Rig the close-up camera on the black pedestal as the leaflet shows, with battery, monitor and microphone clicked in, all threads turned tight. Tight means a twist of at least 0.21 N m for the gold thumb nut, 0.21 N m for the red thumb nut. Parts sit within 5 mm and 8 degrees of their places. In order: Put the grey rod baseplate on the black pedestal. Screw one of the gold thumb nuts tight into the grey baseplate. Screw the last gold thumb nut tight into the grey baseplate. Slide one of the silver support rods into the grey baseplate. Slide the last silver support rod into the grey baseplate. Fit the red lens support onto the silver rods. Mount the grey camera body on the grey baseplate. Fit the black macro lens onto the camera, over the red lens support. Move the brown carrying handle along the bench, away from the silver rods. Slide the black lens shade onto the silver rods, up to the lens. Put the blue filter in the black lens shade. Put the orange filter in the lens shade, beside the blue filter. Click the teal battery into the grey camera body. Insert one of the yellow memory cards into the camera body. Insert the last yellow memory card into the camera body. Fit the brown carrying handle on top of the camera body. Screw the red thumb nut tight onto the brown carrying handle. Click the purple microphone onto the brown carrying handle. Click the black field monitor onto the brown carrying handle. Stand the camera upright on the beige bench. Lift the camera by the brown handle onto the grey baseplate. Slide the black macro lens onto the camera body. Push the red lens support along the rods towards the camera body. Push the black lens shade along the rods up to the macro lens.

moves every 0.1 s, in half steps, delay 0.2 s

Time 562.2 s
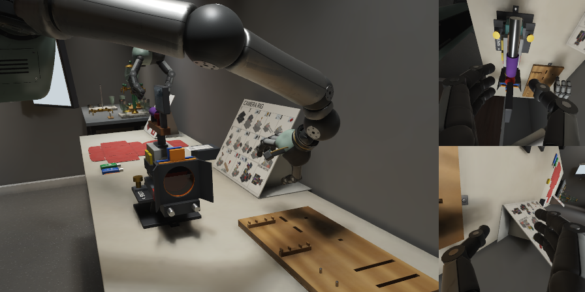C512 R544571518474561575433433531075t500453645i523545647m500545647r477545646e503491423 L458519537512594467593501536056t500538645i523464647m500464646r477464646e396445612

R517498584506470436500 L474488570494494498500
R504502565503478454500 L465488594494492495500
R496504544501486472500 L455494612495492496500
R492506525501494487500 L453506621495492496500e387528526
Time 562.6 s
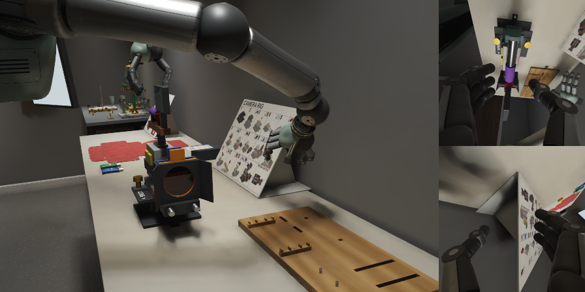C512 R549571536486566574405470509075t500453645i523545647m500545647r477545646e504489437 L454517549514592465592501539056t500538645i523464647m500464646r477464646e380448619

R491506511e500500516 L455516625494490495500e392532517
R493504505500502500500 L454526622494490495500e403540508
R496502502 L452536622494492498500e417542504
L450542618496492499500e432534499
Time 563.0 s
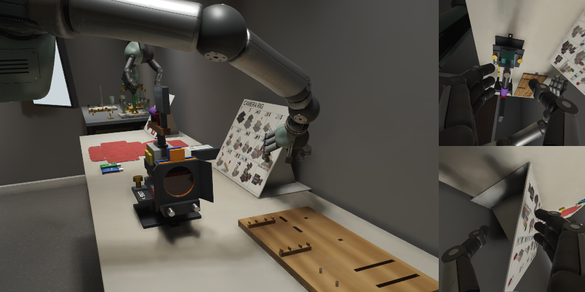C512 R548573541489567573402479505075t500453645i523545647m500545647r477545646e504489439 L443520580521590461589499546056t500538645i523464647m500464646r477464646e355456623

L451540608497492497500e443526495
L458534588497494497500
L465528570498496499500
L476518546500498500500
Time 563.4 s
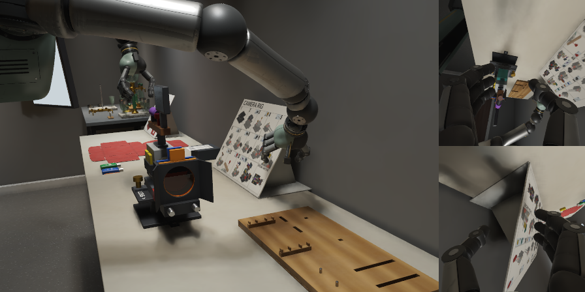C512 R548573542489567573403478506075t500453645i523545647m500545647r477545646e504489439 L434529602525588459586499551056t500538645i523464647m500464646r477464646e341463622

L486510525500498500500
L494504510
hold
R497498497
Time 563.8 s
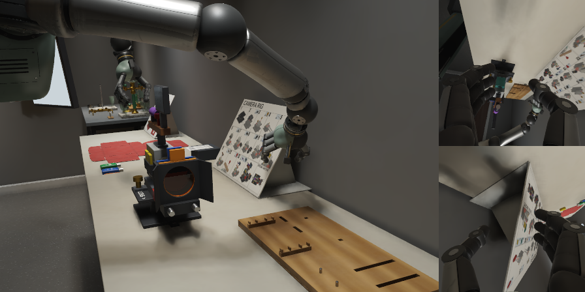C512 R548573542489567573403478506075t500453645i523545647m500545647r477545646e504489439 L429533612526587459585500552056t500538645i523464647m500464646r477464646e339464622

hold
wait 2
R498498496 L500498494
R500498494 L502498494
L502496494
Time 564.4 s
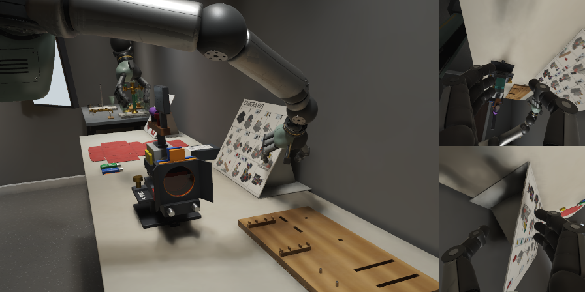C512 R548573542489567573403478506075t500453645i523545647m500545647r477545646e504489439 L429533612526588459585500552056t500538645i523464647m500464646r477464646e339464622

hold
hold
Rr500499500
R497498500t500503500i500496500m500497500r500496500
